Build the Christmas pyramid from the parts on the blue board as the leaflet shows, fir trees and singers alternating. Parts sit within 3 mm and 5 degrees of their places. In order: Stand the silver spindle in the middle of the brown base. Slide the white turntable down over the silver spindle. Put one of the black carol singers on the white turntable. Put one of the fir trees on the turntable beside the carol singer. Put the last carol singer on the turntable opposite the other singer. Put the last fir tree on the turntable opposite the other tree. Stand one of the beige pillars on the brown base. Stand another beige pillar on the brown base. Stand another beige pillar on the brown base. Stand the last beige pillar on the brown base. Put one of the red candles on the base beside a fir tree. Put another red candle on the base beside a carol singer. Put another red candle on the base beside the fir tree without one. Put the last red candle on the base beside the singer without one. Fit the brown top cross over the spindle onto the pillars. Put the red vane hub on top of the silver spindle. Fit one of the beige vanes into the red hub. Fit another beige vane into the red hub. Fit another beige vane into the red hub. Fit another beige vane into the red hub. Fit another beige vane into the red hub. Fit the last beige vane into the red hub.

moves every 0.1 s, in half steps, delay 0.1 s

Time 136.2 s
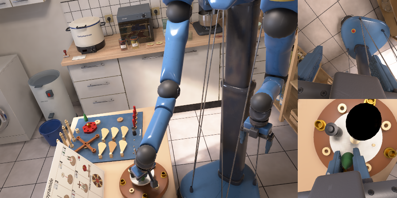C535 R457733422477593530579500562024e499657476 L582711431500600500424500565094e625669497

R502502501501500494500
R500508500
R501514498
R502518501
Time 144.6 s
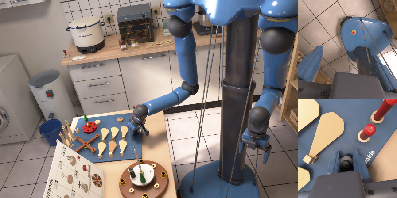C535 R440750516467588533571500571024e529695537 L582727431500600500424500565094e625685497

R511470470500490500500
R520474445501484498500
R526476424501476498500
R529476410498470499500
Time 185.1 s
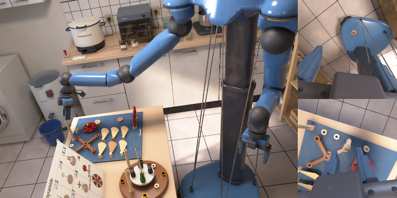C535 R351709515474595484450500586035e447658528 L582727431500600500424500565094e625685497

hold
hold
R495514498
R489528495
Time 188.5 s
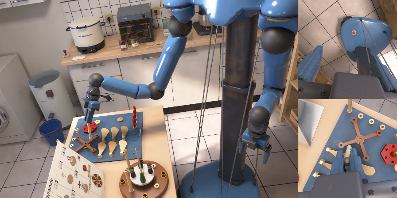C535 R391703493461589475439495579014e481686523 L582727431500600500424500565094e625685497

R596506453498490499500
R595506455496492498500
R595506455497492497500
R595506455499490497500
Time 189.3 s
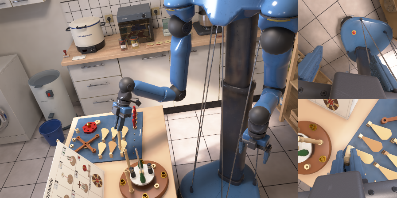C535 R433705473466589468429498571014e510695526 L582727431500600500424500565094e625685497

R595506455497490497500
R593506454498492499500
R594504452498492499500
R592504451497492497500
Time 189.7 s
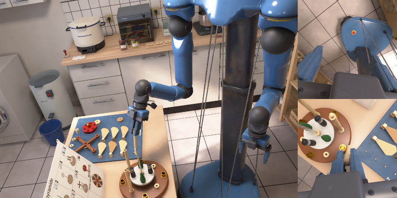C535 R454706463469589465425500566014e520696531 L582727431500600500424500565094e625685497

R590504446497492497500
R585504437497494497500
R578502430496498494500
R565500419
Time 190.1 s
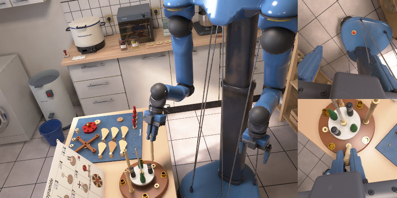C535 R474707450472588462422502563014e522696534 L582727431500600500424500565094e625685497

R551500411498498495500
R532502405500498496500
R509504403502500495500
R483508416509500495500
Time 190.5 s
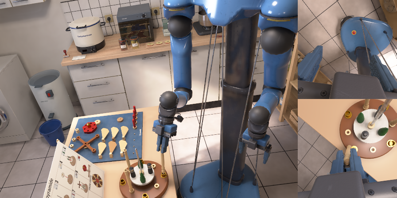C535 R483708430476589462422505562014e517695522 L582727431500600500424500565094e625685497

R455514438516500494500
R446516460519500493500
R453514479516500494500
R469508491510500498500
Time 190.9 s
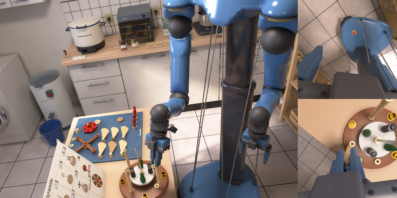C535 R474711418480594473422501563014e511691503 L582727431500600500424500565094e625685497

hold
R499498502
R501498503500500500500
hold
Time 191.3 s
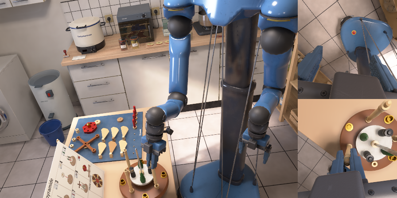C535 R472711417481595476422500563014e508689500 L582727431500600500424500565094e625685497

R500500500
R502502501
R504506502
R502510501
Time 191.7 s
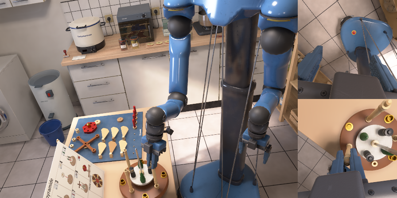C535 R472712417481595476422500563014e508689500 L582727431500600500424500565094e625685497

R502512501
R500512500
R500514500
R500516500
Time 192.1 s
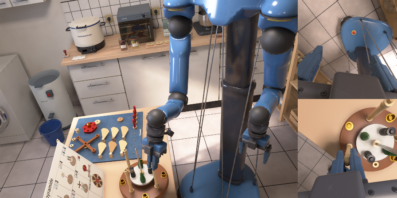C535 R472715417481595476422500563014e509689501 L582727431500600500424500565094e625685497

R500514500
R500506500
hold
hold
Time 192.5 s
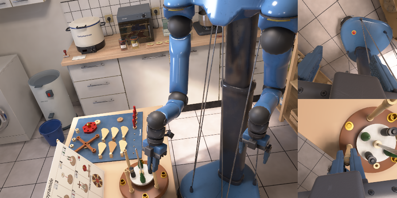C535 R472717417481595476422500563014e509690502 L582727431500600500424500565094e625685497

hold
hold
hold
R500502500500500500512
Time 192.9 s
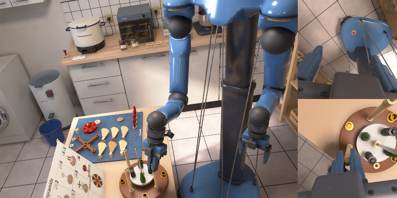C535 R472717417481595476422500563014e509690502 L582727431500600500424500565094e625685497

hold
hold
hold
hold
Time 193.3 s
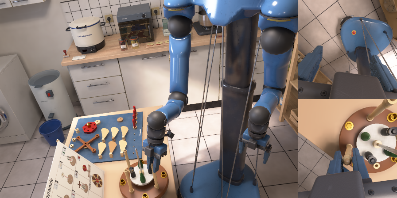C535 R472717417481595476422500563026e509690502 L582727431500600500424500565094e625685497

hold
hold
hold
hold
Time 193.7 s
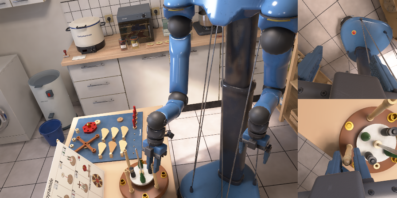C535 R472717417481595476422500563026e509690502 L582727431500600500424500565094e625685497

hold
hold
hold
hold
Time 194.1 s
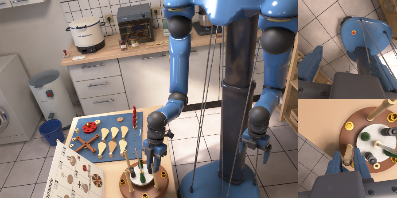C535 R472717417481595476422500563026e509690502 L582727431500600500424500565094e625685497

hold
hold
hold
hold
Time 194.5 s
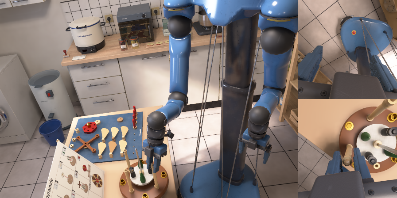C535 R472717417481595476422500563026e509690502 L582727431500600500424500565094e625685497

hold
hold
hold
hold
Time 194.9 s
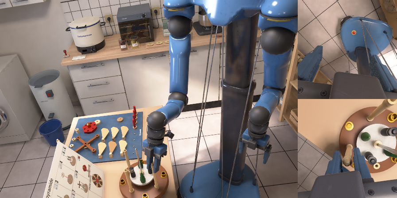C535 R472717417481595476422500563026e509690502 L582727431500600500424500565094e625685497

R505484504
R507466510
R508456510
R509456513500500500508
